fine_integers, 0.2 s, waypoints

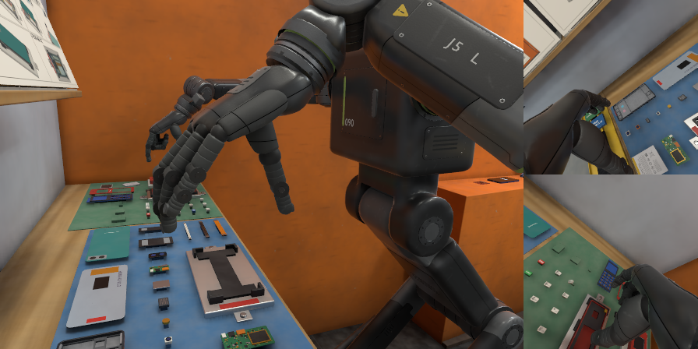R 466 -398 129, 0 0 -100, 100 4 0, 53, tips 15 0 125, 15 92 125, 6 43 75, -10 40 66, -22 39 60. L 432 318 206, 0 0 -100, -100 0 0, 96, tips 15 12 123, 21 -106 124, 4 -106 125, -13 -107 122, -28 -104 102. Base. Camera 503 635 316, -30 -93 -23, -95 30 3
46648,-39765,12893,-21788,-22591,-44,5316,1536,-29,12472,1537,9241,12537,641,4334,7472,-968,4036,6621,-2156,3893,5961,43155,31801,20633,22212,-22187,-5,9600,1502,1197,12309,2112,-10565,12424,401,-10618,12530,-1257,-10691,12154,-2817,-10436,10223,0,0,0

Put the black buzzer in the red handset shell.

47378,-41071,11536,-21821,-22581,58,3858,1536,1017,11513,1586,8110,11142,644,4333,7461,-964,4038,6716,-2122,3912,6039,43137,31765,20649,22212,-22187,-3,9600,1502,1197,12309,2112,-10565,12424,401,-10618,12530,-1257,-10691,12154,-2817,-10436,10223,56,-8,5
